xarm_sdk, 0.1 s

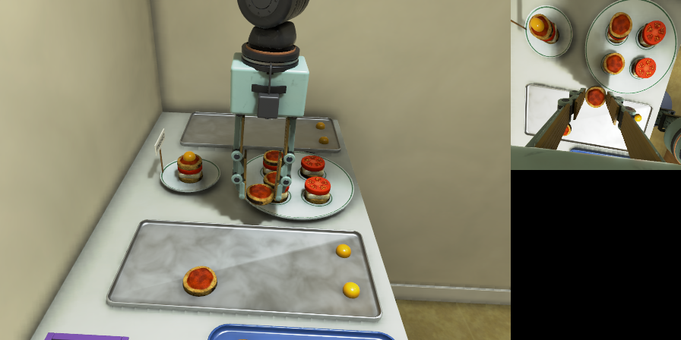R 621 -250 97, 2 0 -100, -100 -3 -2, 55. Camera 621 340 521, 2 -83 -55, -100 -4 3
arm.set_servo_cartesian([621.2, -250.4, 97.1, -178.8, 0.0, -88.4])
arm.set_gripper_position(264)

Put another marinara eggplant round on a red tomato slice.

arm.set_servo_cartesian([573.0, -286.7, 99.0, -179.8, -0.2, -88.5])
arm.set_gripper_position(255)
